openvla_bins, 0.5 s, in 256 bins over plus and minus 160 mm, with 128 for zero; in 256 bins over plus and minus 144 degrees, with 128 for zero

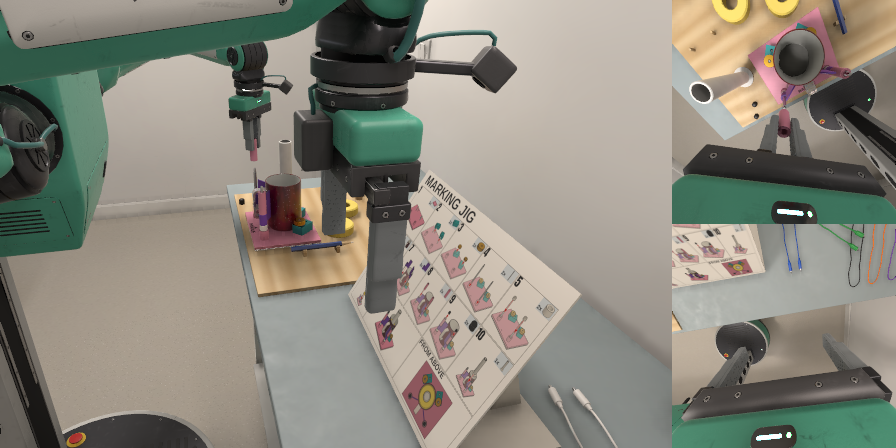R 15 23 392, -2 90 44, 27 43 -86, 110. L -202 -195 1194, -2 89 45, -41 41 -82, 17. Base. Camera 579, 2 -90 -44

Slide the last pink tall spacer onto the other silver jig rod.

128 128 128 128 128 128 255 127 133 130 128 128 128 21 128 128 128
